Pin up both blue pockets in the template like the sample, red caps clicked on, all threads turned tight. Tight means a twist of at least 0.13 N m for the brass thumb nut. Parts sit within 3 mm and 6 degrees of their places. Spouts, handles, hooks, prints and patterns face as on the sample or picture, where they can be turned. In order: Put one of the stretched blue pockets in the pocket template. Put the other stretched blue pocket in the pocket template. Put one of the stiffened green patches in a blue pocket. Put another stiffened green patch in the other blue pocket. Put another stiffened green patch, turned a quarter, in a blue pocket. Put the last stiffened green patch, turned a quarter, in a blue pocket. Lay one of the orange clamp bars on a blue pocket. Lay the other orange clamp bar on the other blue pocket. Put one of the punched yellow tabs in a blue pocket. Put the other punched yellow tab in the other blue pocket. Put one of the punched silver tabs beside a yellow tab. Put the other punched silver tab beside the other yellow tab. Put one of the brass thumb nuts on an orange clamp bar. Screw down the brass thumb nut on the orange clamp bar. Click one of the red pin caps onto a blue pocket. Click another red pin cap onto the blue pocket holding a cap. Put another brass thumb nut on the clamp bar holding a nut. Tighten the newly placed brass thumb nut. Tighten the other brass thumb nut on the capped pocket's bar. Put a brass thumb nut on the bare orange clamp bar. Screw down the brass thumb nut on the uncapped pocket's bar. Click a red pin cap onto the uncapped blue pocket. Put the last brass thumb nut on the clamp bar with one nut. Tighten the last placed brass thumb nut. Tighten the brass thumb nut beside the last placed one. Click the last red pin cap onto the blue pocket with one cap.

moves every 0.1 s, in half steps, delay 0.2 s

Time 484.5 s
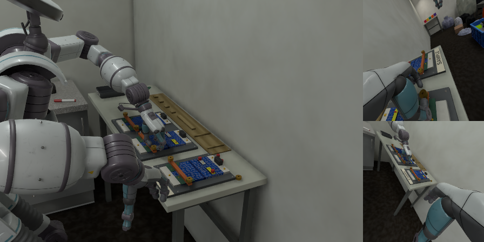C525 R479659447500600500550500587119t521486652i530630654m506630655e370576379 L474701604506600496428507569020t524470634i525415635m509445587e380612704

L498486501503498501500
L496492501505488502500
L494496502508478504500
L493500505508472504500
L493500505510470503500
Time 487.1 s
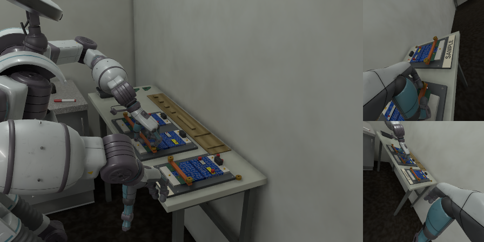C525 R479659447500600500550500587119t521486652i530630654m506630655e370576379 L466699609499599511406496533015t525467633i526418634m509445593e378619704

L522504484i499495503
L512504474e534502488
L497504473i499494503
L484506478i498494503
L471508491i499494502
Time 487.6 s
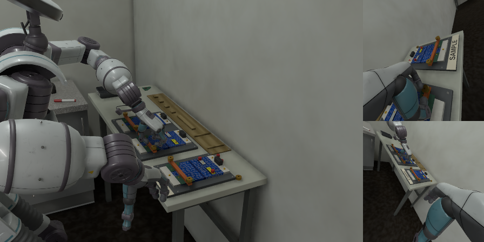C525 R479659447500600500550500587119t521486652i530630654m506630655e371576379 L471699607499599511406496533015t524467633i526419634m509445593e383619703

L469508502
L478508516i499497502
L488508527
L504508530i499500502
L519508525i499500502
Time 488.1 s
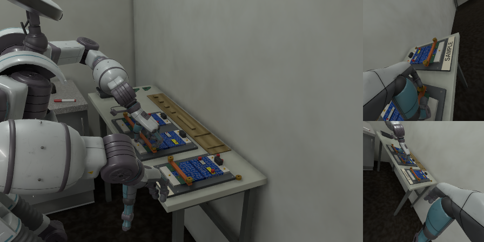C525 R479659447500600500550500587119t521486652i530630654m506630655e371576379 L466698606500599511406496533018t524467633i525413635m509445593e380620703

L527508512
L529508498e531496491
L524506483
L512506473
L494506472i499494503
